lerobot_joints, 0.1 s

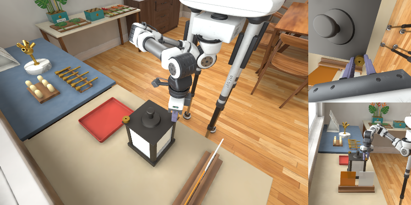R joints 51 110 -76 115 -66 94 133, 647 77 203, 0 0 -100, -91 -41 0, 27. Torso joints 537. Base. Camera 995 247 662, -55 -43 -71, -61 79 -1
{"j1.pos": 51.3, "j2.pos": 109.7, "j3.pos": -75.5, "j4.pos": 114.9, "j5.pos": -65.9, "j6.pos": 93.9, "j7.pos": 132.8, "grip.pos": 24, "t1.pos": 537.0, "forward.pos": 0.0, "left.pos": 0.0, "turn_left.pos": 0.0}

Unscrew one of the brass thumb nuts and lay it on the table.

{"j1.pos": 49.8, "j2.pos": 105.0, "j3.pos": -72.7, "j4.pos": 114.9, "j5.pos": -68.7, "j6.pos": 98.7, "j7.pos": 102.3, "grip.pos": 0, "t1.pos": 536.1, "forward.pos": -0.1, "left.pos": 0.0, "turn_left.pos": 0.0}
